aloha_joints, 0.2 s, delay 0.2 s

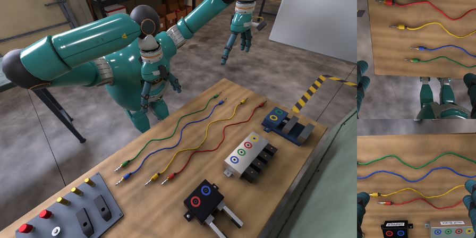R joints 150 72 -88 108 125 -96 -22, 420 -146 223, 3 1 -100, -1 100 1, 126, tips 0 -74 146, 12 72 147, -12 72 147. L joints 156 71 -99 90 -54 103 -40, 474 200 266, 0 0 -100, -1 -100 0, 126, tips 0 74 146, 12 -73 147, -12 -73 147. Torso joints 389. Base. Camera 787 -375 586, -52 42 -75, 68 73 -6
[2.726, 1.239, -1.720, 1.566, -0.941, 1.797, -0.699, 1.00, 0.000, 0.074, 0.146, 0.012, -0.073, 0.147, -0.012, -0.073, 0.147, 2.622, 1.255, -1.537, 1.882, 2.183, -1.679, -0.389, 1.00, 0.000, -0.074, 0.146, 0.012, 0.072, 0.147, -0.012, 0.072, 0.147, 0.389, 0.000, 0.000, 0.000]

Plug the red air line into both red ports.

[2.663, 1.248, -1.696, 1.500, -0.971, 1.785, -0.891, 0.76, 0.000, 0.058, 0.146, 0.012, -0.052, 0.147, -0.012, -0.052, 0.147, 2.551, 1.370, -1.487, 2.051, 1.816, -1.416, -0.500, 0.76, 0.000, -0.058, 0.146, 0.012, 0.052, 0.147, -0.012, 0.052, 0.147, 0.389, 0.000, 0.000, 0.000]
